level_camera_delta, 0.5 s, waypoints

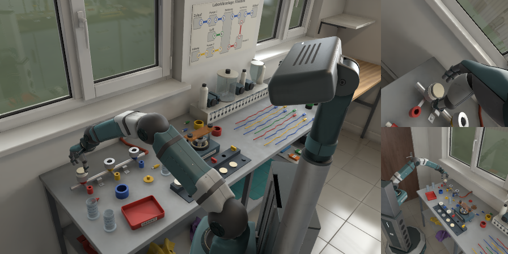R -431 886 1068, 0 100 0, -78 0 63, 62, tips 14 8 125, 21 85 126, 4 85 125. Base. Camera 1025, 3 53 85, 100 -5 0

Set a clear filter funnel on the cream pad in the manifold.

R578510354500487500501t500500500i500500500m500500500 B500500500
